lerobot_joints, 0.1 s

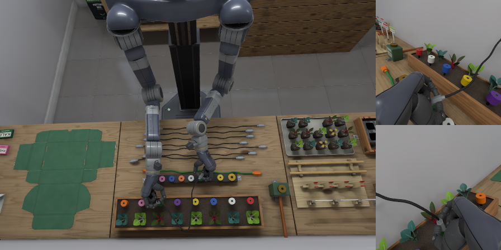R joints -20 30 16 68 -25 -34 86, 713 -115 125, 67 50 -55, 61 -79 3, 0, tips 18 36 105, 19 58 106, 6 45 63, -10 43 56, -22 42 51. L joints -20 16 -8 82 -41 -56 113, 602 58 77, 63 -39 -67, -54 -84 -2, 3, tips 17 -33 107, 18 -57 108, 6 -45 63, -10 -43 56, -22 -42 51. Torso joints 657. Base. Camera 760 55 1143, -37 -4 -93, 2 100 -5
{"right_j1.pos": -20.0, "right_j2.pos": 29.8, "right_j3.pos": 15.5, "right_j4.pos": 68.3, "right_j5.pos": -25.0, "right_j6.pos": -33.7, "right_j7.pos": 86.1, "right_grip.pos": 0, "right_thumb_x.pos": 18.4, "right_thumb_y.pos": 36.1, "right_thumb_z.pos": 105.0, "right_index_x.pos": 18.9, "right_index_y.pos": 57.9, "right_index_z.pos": 106.1, "right_middle_x.pos": 6.5, "right_middle_y.pos": 44.7, "right_middle_z.pos": 63.0, "right_ring_x.pos": -10.5, "right_ring_y.pos": 42.7, "right_ring_z.pos": 56.2, "right_little_x.pos": -22.1, "right_little_y.pos": 41.8, "right_little_z.pos": 51.2, "left_j1.pos": -20.2, "left_j2.pos": 16.2, "left_j3.pos": -8.4, "left_j4.pos": 81.6, "left_j5.pos": -40.9, "left_j6.pos": -55.9, "left_j7.pos": 113.3, "left_grip.pos": 3, "left_thumb_x.pos": 17.1, "left_thumb_y.pos": -33.3, "left_thumb_z.pos": 106.9, "left_index_x.pos": 18.4, "left_index_y.pos": -57.3, "left_index_z.pos": 107.9, "left_middle_x.pos": 6.2, "left_middle_y.pos": -44.7, "left_middle_z.pos": 62.7, "left_ring_x.pos": -10.3, "left_ring_y.pos": -43.0, "left_ring_z.pos": 55.9, "left_little_x.pos": -22.1, "left_little_y.pos": -41.9, "left_little_z.pos": 50.9, "t1.pos": 657.4, "forward.pos": 0.0, "left.pos": 0.0, "turn_left.pos": 0.0}

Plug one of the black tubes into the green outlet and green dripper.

{"right_j1.pos": -20.2, "right_j2.pos": 29.3, "right_j3.pos": 15.8, "right_j4.pos": 67.4, "right_j5.pos": -25.5, "right_j6.pos": -32.8, "right_j7.pos": 86.9, "right_grip.pos": 0, "right_thumb_x.pos": 21.3, "right_thumb_y.pos": 58.4, "right_thumb_z.pos": 91.3, "right_index_x.pos": 23.5, "right_index_y.pos": 36.0, "right_index_z.pos": 90.2, "right_middle_x.pos": 6.5, "right_middle_y.pos": 44.0, "right_middle_z.pos": 63.5, "right_ring_x.pos": -10.2, "right_ring_y.pos": 42.4, "right_ring_z.pos": 56.0, "right_little_x.pos": -21.4, "right_little_y.pos": 41.4, "right_little_z.pos": 50.8, "left_j1.pos": -20.2, "left_j2.pos": 16.3, "left_j3.pos": -8.4, "left_j4.pos": 81.5, "left_j5.pos": -40.9, "left_j6.pos": -55.9, "left_j7.pos": 113.3, "left_grip.pos": 0, "left_thumb_x.pos": 17.6, "left_thumb_y.pos": -39.3, "left_thumb_z.pos": 104.7, "left_index_x.pos": 19.4, "left_index_y.pos": -51.7, "left_index_z.pos": 105.1, "left_middle_x.pos": 6.2, "left_middle_y.pos": -44.7, "left_middle_z.pos": 62.6, "left_ring_x.pos": -10.4, "left_ring_y.pos": -43.1, "left_ring_z.pos": 55.6, "left_little_x.pos": -21.5, "left_little_y.pos": -41.1, "left_little_z.pos": 51.2, "t1.pos": 657.2, "forward.pos": 0.0, "left.pos": 0.0, "turn_left.pos": 0.0}
